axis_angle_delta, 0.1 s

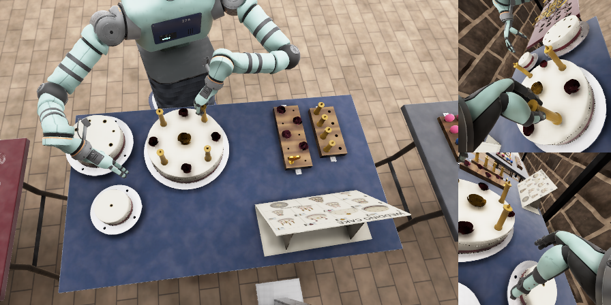R 550 -363 194, -7 11 -99, 81 59 1, 81, tips 13 -10 103, 18 89 104, 3 90 105. L 429 -9 177, -1 0 -100, -51 86 0, 11, tips 12 -27 105, 19 -49 106, 3 -52 105. Base. Camera 991 -172 1117, -35 19 -92, 37 93 5

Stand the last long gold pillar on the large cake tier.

right position: 0.0 0.0 0.0; thumb: 0.0 0.0 0.0; index: 0.0 0.0 0.0
left position: 0.1 0.0 -0.9; gripper: 0.0; thumb: 0.3 -1.8 -0.6; index: -0.2 1.3 -0.5; middle: 0.1 0.6 -0.3
base: 0.0 0.0 0.0
